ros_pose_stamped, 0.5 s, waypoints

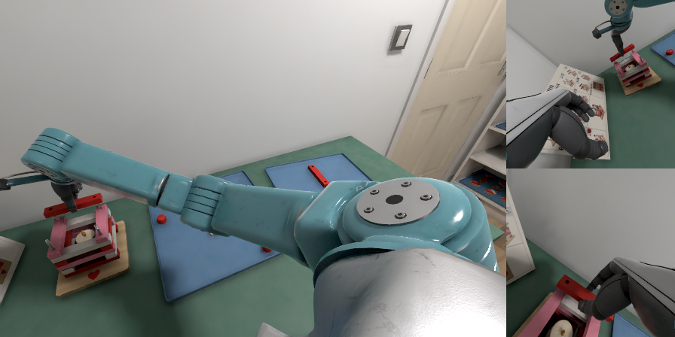R 700 -207 142, 11 17 -98, 84 -54 0, 8, tips 15 31 124, 15 62 125, 6 45 63. L 483 69 225, 0 0 -100, -99 16 0, 50, tips 15 -14 124, 21 -79 125, 4 -79 125. Base. Head -59 37. Camera 120 -74 559, 41 -68 -60, -86 -52 0
right_pose: {position: {x: 0.7004, y: -0.2075, z: 0.1417}, orientation: {x: -0.874, y: -0.476, z: -0.088, w: 0.047}}
right_gripper: {position: 0.0079}
right_thumb: {thumb_x: 0.0153, thumb_y: 0.0306, thumb_z: 0.1241}
right_index: {index_x: 0.0153, index_y: 0.0620, index_z: 0.1253}
right_middle: {middle_x: 0.0064, middle_y: 0.0450, middle_z: 0.0625}
left_pose: {position: {x: 0.4827, y: 0.0687, z: 0.2249}, orientation: {x: -0.649, y: 0.760, z: 0.002, w: 0.001}}
left_gripper: {position: 0.0502}
left_thumb: {thumb_x: 0.0150, thumb_y: -0.0142, thumb_z: 0.1240}
left_index: {index_x: 0.0209, index_y: -0.0795, index_z: 0.1251}
left_middle: {middle_x: 0.0037, middle_y: -0.0794, middle_z: 0.1255}
base: {forward: 0.0000, left: 0.0000, turn_left: 0.000}
head: {pan: -1.028, tilt: 0.649}

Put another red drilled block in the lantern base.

right_pose: {position: {x: 0.7004, y: -0.2081, z: 0.1174}, orientation: {x: -0.874, y: -0.476, z: -0.088, w: 0.047}}
right_gripper: {position: 0.0000}
right_thumb: {thumb_x: 0.0158, thumb_y: 0.0381, thumb_z: 0.1221}
right_index: {index_x: 0.0163, index_y: 0.0545, index_z: 0.1228}
right_middle: {middle_x: 0.0064, middle_y: 0.0451, middle_z: 0.0625}
left_gripper: {position: 0.0500}
left_thumb: {thumb_x: 0.0152, thumb_y: -0.0140, thumb_z: 0.1240}
left_index: {index_x: 0.0209, index_y: -0.0797, index_z: 0.1251}
head: {pan: -1.025, tilt: 0.649}
